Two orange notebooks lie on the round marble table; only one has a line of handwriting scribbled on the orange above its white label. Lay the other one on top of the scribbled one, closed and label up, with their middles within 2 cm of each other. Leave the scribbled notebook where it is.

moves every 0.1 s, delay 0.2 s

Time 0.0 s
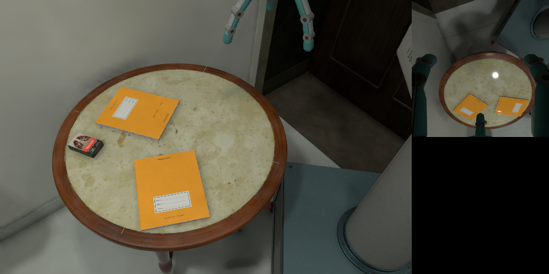C550 R536613429500600500484500401184t500394679i591553679m409553679e571456376

hold
R497500497
R493502491500499500500
R485504481500497500500
R477507470500496500500
R470510462500495500500
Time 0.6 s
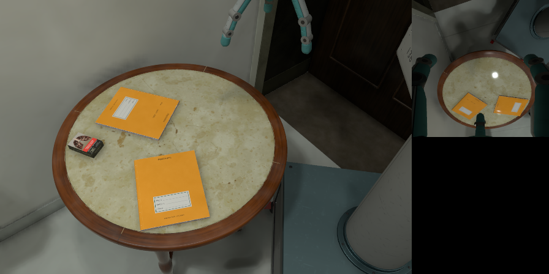C550 R534614426500600500485500401184t500394679i591553679m409553679e571456376

R467512457500495500500
R466514456500494501500
R466515456499494501500
R466516456499494501500
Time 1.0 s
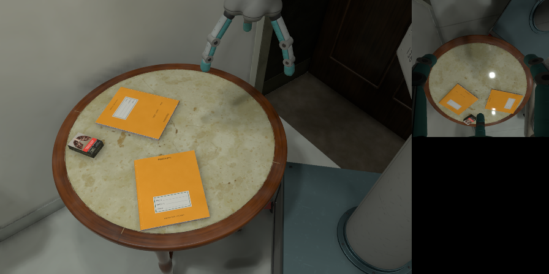C550 R520619409501600501493501400184t500394679i591553679m409553679e564458369

R466518456499494501500
R465519456499494501500
R466521457499495501500
R468523458499495501500
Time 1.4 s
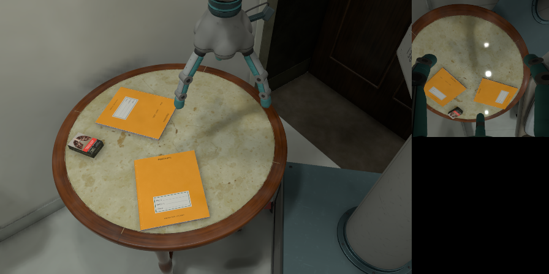C550 R503627387501600501503501400184t500394679i591553679m409553679e551465358

R468525458499494501500
R468528460499494501500
R470531462499494501500
R473534465499494501500
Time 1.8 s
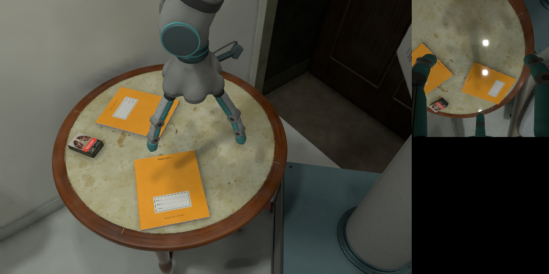C550 R489638369500600501512501401184t500394679i591553679m409553679e540476348

R477535470499495501500
R483530478499496501500
R490521487
R495511495499499501500
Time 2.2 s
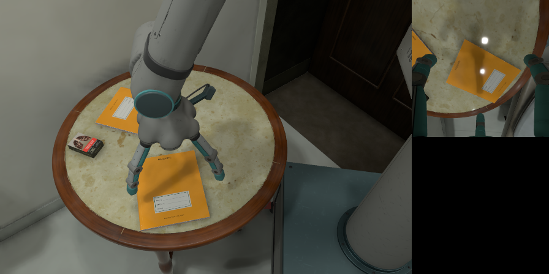C550 R480651357501600501518500402184t500394679i591553679m409553679e533487342

R498504499
hold
R500500500500500500500
hold
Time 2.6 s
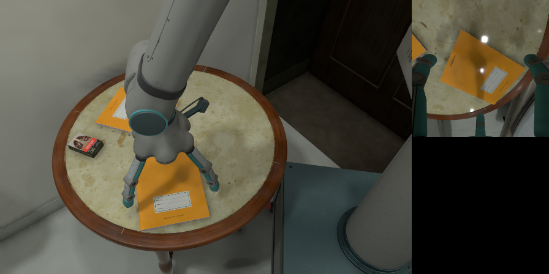C550 R478656354500600500520500402184t500394679i591553679m409553679e530493340

hold
R499504500
R498512499
R498519499
R499522500
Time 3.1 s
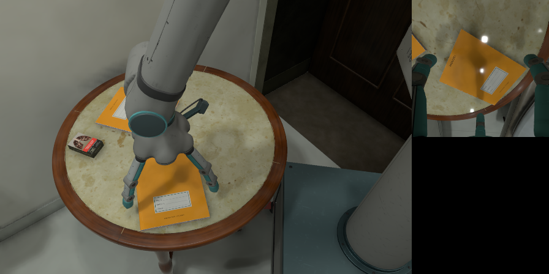C550 R477657354500600500520500402184t500394679i591553679m409553679e530494340

R500519500
R500514500
R499508500500501501500
R497503499500504501500
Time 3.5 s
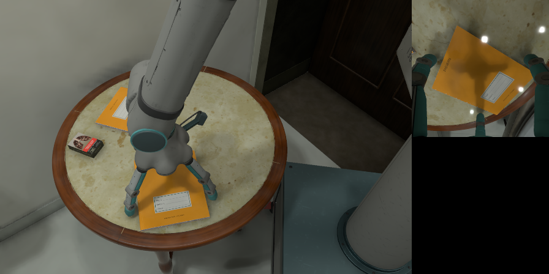C550 R477666354501600500520500402184t500394679i591553679m409553679e527501340

R493500498500508500500
R489499497500513500500
R486499496500516500500
R483500496500517500500
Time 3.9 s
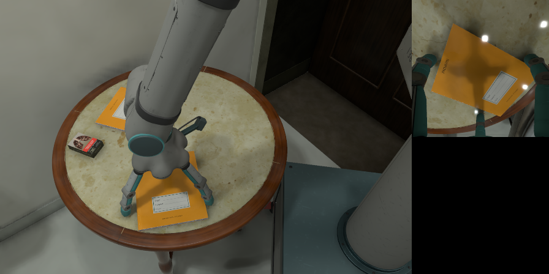C550 R474667353500600500508500400184t500394679i592553679m409553679e526504339

R482500494500517500500
R480499492500517500500
R477500488500516500500
R472500483500515501500
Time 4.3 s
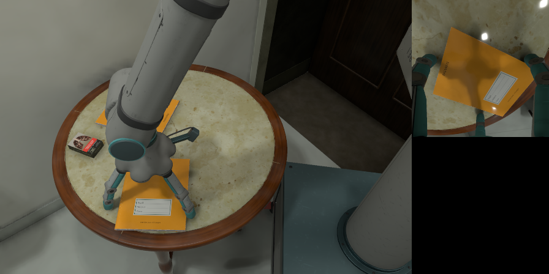C550 R467667351500600500485500401184t500394679i592553679m409553679e525507338

R470500478500515500500
R468499474500514500500
R467500473500511501500
R467500471500509501500
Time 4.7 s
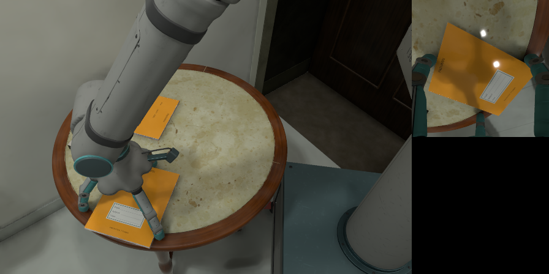C550 R455667343501600500462500407184t500394679i592553679m409553679e523513334

R473500473500506500500
R481500477
R488500484499500501500
R493499490499499501500
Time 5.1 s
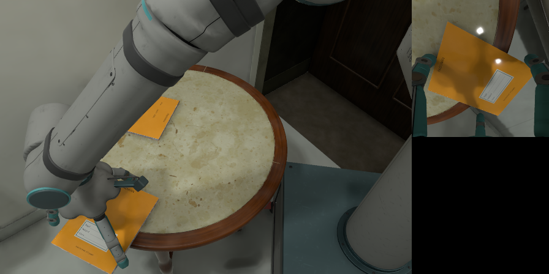C550 R442667330501600501451501413184t500393678i592553679m409553679e522527327

Rt500502501
R501501501500499500500
R506502509502498500500
R512504517503498499500
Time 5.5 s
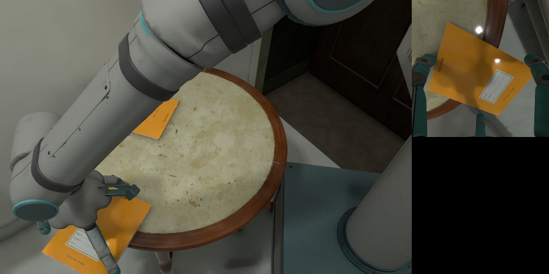C550 R440667328501600500453501412184t500394679i592553679m409553679e522528326

R512504518503498498500
R509502513503499498500
R505501508t500499500
hold
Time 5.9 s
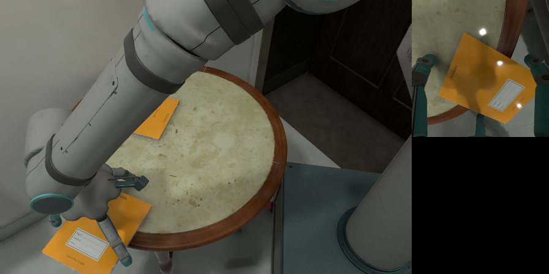C550 R444668334502600504455505411184t500395679i592553679m409553679e522526328

hold
Rm502499500
Ri497498501m504498501
Ri486492505m514492505
Ri486492505m514492505
Ri485492504m515492504
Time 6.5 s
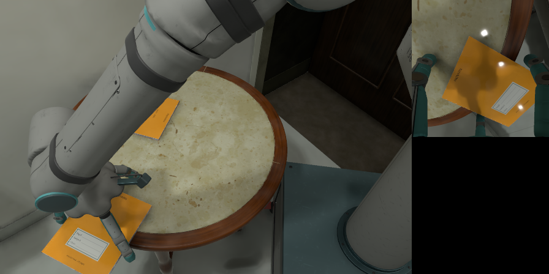C550 R445669335503600505455506411184t500394679i590552679m412551680e522526328

Ri485493504m515493504
Ri485495504
Ri485497503m515496503
Ri486498503m515497503
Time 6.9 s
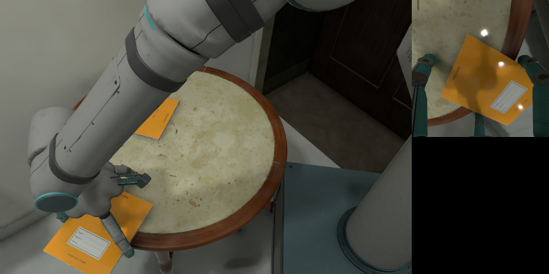C550 R445669335503600505455506411177t500394679i584545682m417544682e522526328

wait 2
R501496501
R501490502501501499500
R500479505504503498500
R501471511507506496500
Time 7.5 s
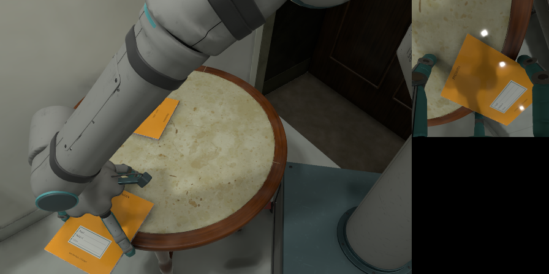C550 R445668336503600506455506411177t500394679i584545682m417544682e522525328

R503469521507512495500
R506472531506518496500
R506477538503521498500
R506484541501522499500
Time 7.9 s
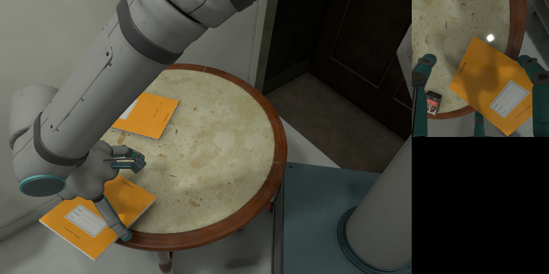C550 R447656343510599513443517419177t500394679i584545682m417544682e522519329

R506489543500522499500
R506491543500523499500
R505494543500523500500
R506496543500523500500
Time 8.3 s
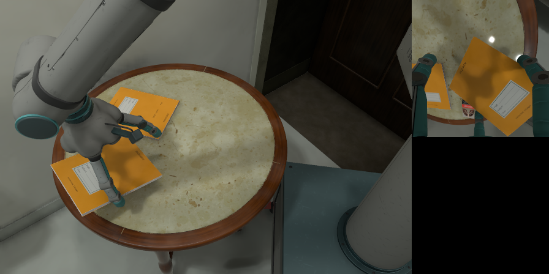C550 R450650361515598510420519443177t500394679i584545682m417544682e522514339

R506498544500523499500
R506499544501523500500
R506501543501522500500
R506502543500522500500
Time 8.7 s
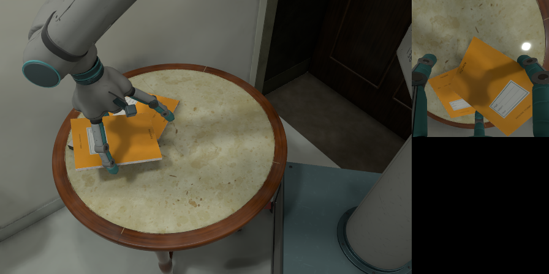C550 R452648380518598504405519475177t500394679i584545682m417544682e522515351

R506504544500523500500
R506507543500523500500
R506511539500521500500
R505514534501518500500
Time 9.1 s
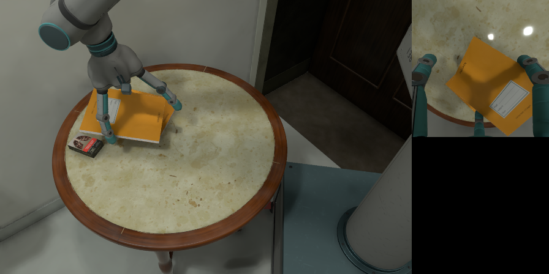C550 R455650399519598498402519509177t500394679i584545682m417544682e522520363

R504514524501512501500
R502512513500506501500
R500506505
R500502501
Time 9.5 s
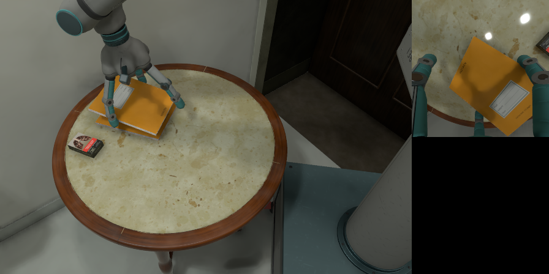C550 R457656412518598493407519532177t500394679i584545682m417544682e524529372

R499499500501500501500
hold
hold
R499500501499500498500
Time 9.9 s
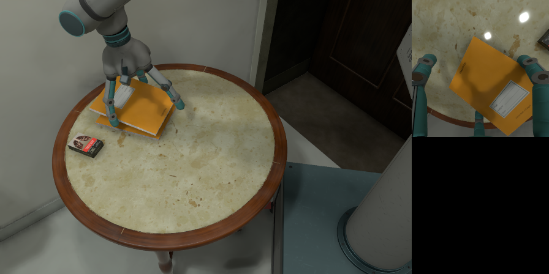C550 R457657412517598493407519533177t500394679i584545682m417544682e524531372

R499502501499500497500
R500503500499500496500
R498503501499500496500
R497504501499500497500
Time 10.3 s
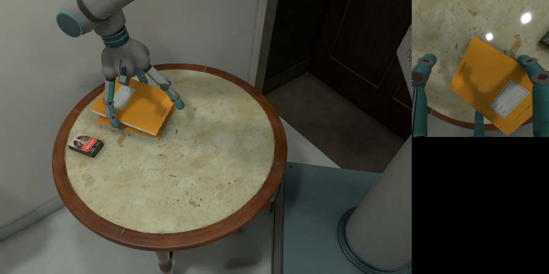C550 R457658413521597492408523533177t500394679i584545682m417544682e524538372

R500504500499500497500
R502501500499500497500e509542497
hold
R501500500
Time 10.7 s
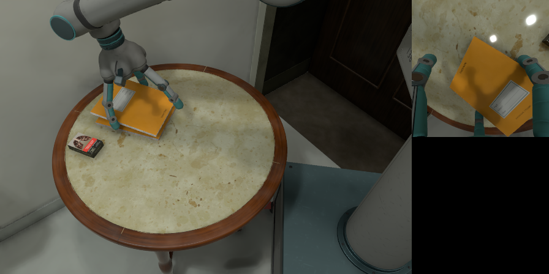C550 R457659413526596491409527532177t500394679i584545682m417544682e526550372

hold
hold
hold
R500503500500500501500e497489502
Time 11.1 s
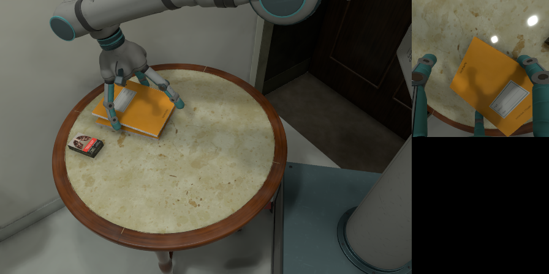C550 R457659413527596491410528532177t500394679i584545682m417544682e528557371

R501506500500500502500e494477503
R502507500500499503500
R501507500500499503500
R501506500501500502500
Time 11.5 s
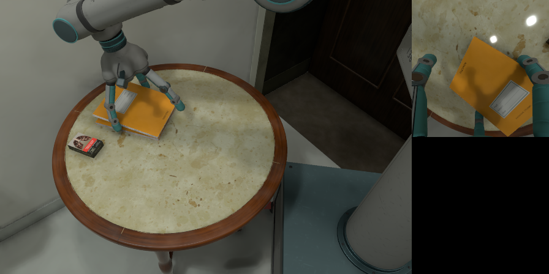C550 R458661413525596490409527532177t500394679i584545682m417544682e527552372

R501505501501500502500
R500502501
R501501500
R501502500
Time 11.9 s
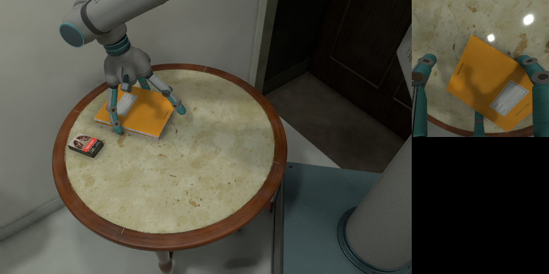C550 R458663413522597492408523532177t500394679i584545682m417543683e526546372

Rm515498503
Rm514499503
Ri502501500m500500501
Ri499500502m502499502
Ri497498502m503498502
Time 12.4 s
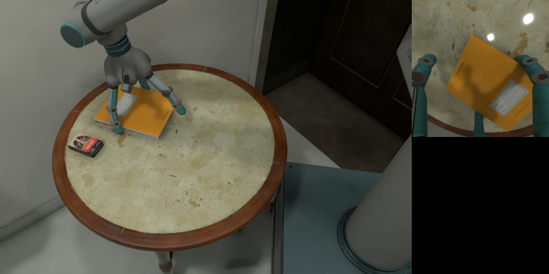C550 R458664413521597492408523532176t500394679i584545682m417543683e526545372

R502501499i496498503m503499502
Ri498500502m501501501
Ri500503500m499503500
Ri507508496m495506498
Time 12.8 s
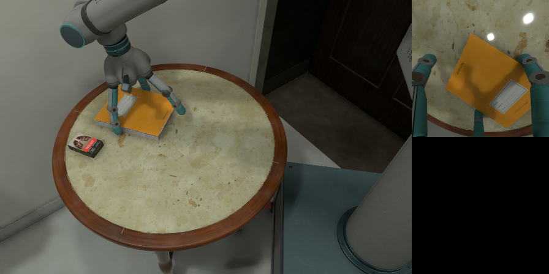C550 R458663413521597493408523532178t500394679i587545683m417542684e526545372

Ri513511493m492509496
Ri512508493m489511494
Ri503500499m488509494
Ri497496502m490504495
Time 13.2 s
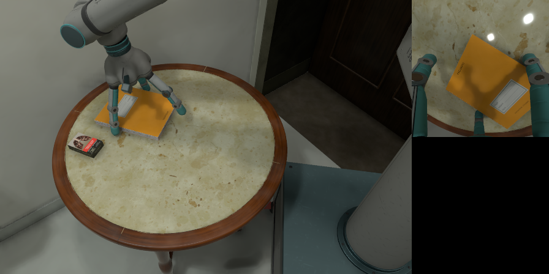C550 R458664413522597492408523532184t500394679i597555678m411549682e526545372

Rm496500498
Ri500501499m502499501
hold
Ri501503498m503501500
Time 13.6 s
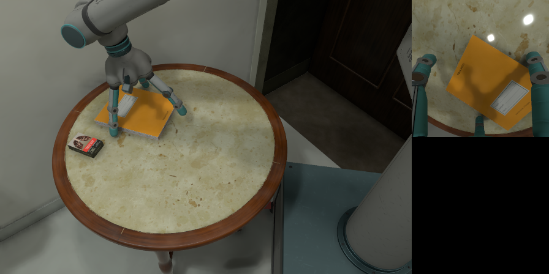C550 R458664413522597491408523532184t500394679i595552679m401554677e526546372

R500496500i499501499m500502499
R500490500i498500500m501501499
R499479500i498500500m502500500
R500468500
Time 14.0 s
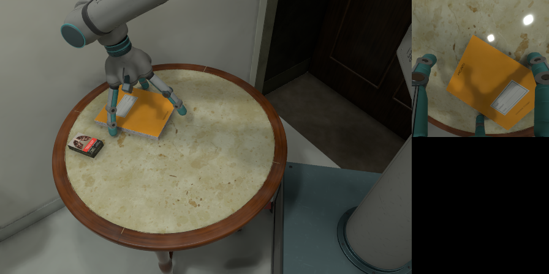C550 R458663413522597491408523532184t500394679i596555677m404555677e526545372

R499459501
R500455500
R501459500
R501469500
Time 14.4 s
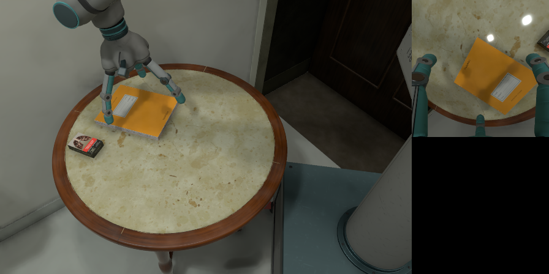C550 R458651413521597492408523532184t500394679i594554677m406554677e525530373

R501481500
hold
hold
hold
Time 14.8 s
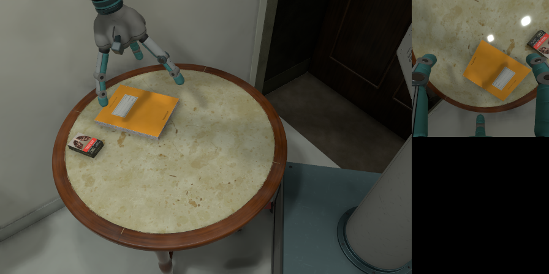C550 R458637413521597492408523532184t500394679i594554677m406554677e525517373

hold
hold
hold
hold
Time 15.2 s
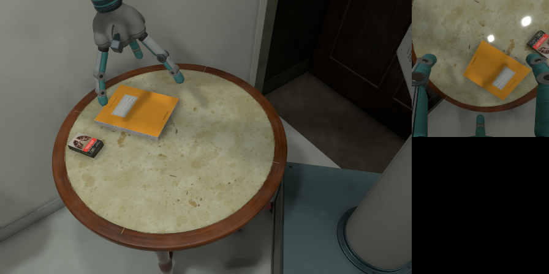C550 R458636413522597491408523532184t500394679i594554677m406554677e525518373

hold
hold
hold
hold
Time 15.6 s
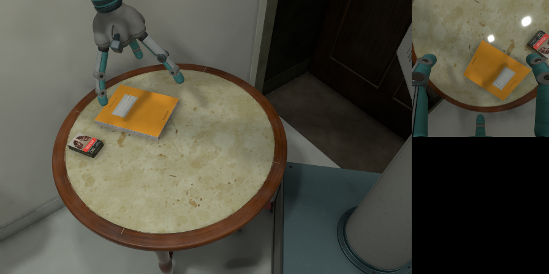C550 R458636413522597491408523532184t500394679i594554677m406554677e525518373

hold
hold
hold
hold
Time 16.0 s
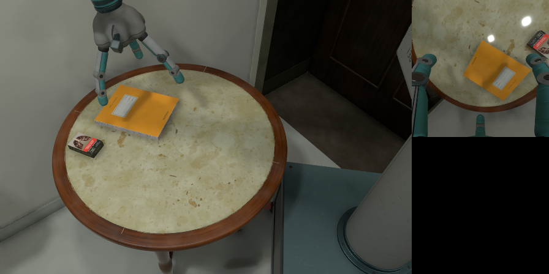C550 R458636413522597491408523532184t500394679i594554677m406554677e525518373

done
